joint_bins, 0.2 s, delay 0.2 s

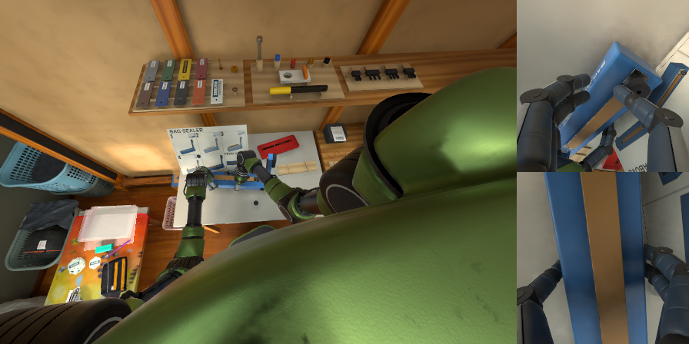R joints -9 5 71 31 -91 29, 473 -83 43, 30 19 -94, 84 -52 17, 81, tips 0 -50 145, 12 48 147, -12 48 147. L joints -21 0 85 -6 -45 -156, 501 40 97, -2 -17 -99, 100 -6 -1, 27, tips 0 21 145, 12 -23 146, -12 -23 147. Torso joints 815. Base. Head -27 66. Camera 85 -28 997, 36 -19 -91, -46 -89 0

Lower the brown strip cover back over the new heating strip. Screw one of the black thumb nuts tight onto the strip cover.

128 128 129 128 128 128 134 128 128 128 128 128 128 128 128 128 124 137 117 125 130 133 61 128 128 128 128 128 128 128 128 128 128 128 128 128 128 128
